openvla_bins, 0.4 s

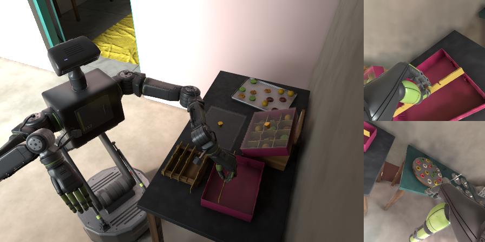R -343 245 933, 2 72 69, 69 49 -53, 96, tips 15 -12 123, 21 106 124, 4 106 125, -13 107 122, -28 104 102. L 180 234 1139, 7 74 66, -93 -20 32, 0, tips 15 -40 124, 24 -54 125, 6 -54 126, -11 -42 56, -22 -42 51. Base. Camera 1053, -2 -72 -69

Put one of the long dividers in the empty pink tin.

128 128 128 128 128 128 255 128 128 128 128 128 128 128 128 128 128 128 128 128 128 128 128 134 135 128 128 128 0 128 128 128 128 128 128 128 128 128 128 128 128 128 128 128 128 128 128
